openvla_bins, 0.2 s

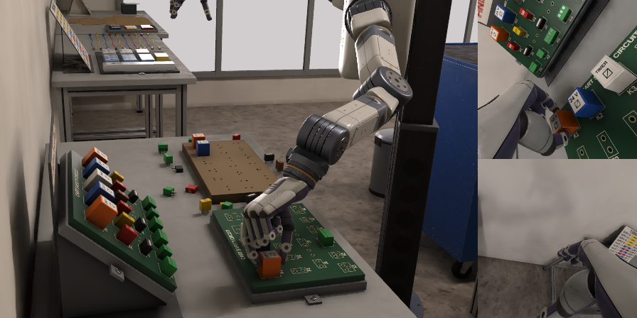R -153 -458 1889, -4 94 34, -99 -9 15, 96, tips 15 -12 123, 21 106 124, 4 106 125, -13 107 122, -28 104 102. L 50 167 998, 6 100 0, 96 -6 26, 16, tips 15 -25 124, 15 -66 125, 6 -45 62, -10 -43 56, -22 -42 51. Base. Camera 554, 4 -94 -35

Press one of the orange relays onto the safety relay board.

128 128 128 128 128 128 255 128 128 128 128 128 128 128 128 128 128 128 128 128 128 128 128 127 128 128 128 128 2 127 130 129 127 126 129 128 128 128 128 128 128 128 128 128 128 128 128
